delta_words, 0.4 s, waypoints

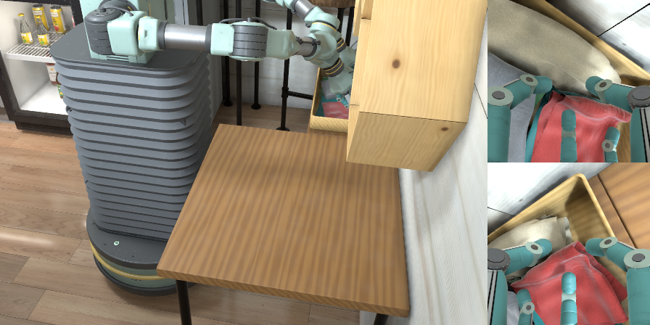R 362 775 1273, 60 80 -3, -76 56 -33, 43, tips 0 -30 147, 26 15 147, -26 15 147. L 385 775 1383, 56 80 -21, 57 -56 -60, 43, tips 0 30 147, 26 -15 147, -26 -15 147. Base. Camera 846, 0 62 79, 100 0 0

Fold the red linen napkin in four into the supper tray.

R left 13 up 12 away 3 tipaway 0 open 1t500500500i501500500m500500500 L left 12 up 12 away 5 tipaway 0 open 2t500501500i501500500m499500500 B500500500
